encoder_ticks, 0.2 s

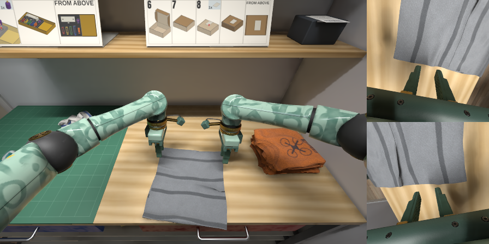R joints 86 27 -99 77 124 -99 -8, 500 -158 861, -22 1 -97, 97 -4 -22, 30. L joints 74 13 -75 63 113 -117 -7, 529 94 860, -19 1 -98, -98 6 19, 30. Torso joints 327. Base. Head 0 43. Camera 153 0 1368, 73 0 -68, 0 -100 0
3028,2356,926,2923,3457,923,1960,30,2891,2197,1190,2760,3334,719,1969,30,327,0,0,2048,2049,2537

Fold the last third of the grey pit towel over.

3016,2349,943,2892,3376,971,1930,30,2886,2172,1207,2713,3243,781,1897,30,327,0,0,2048,2049,2538
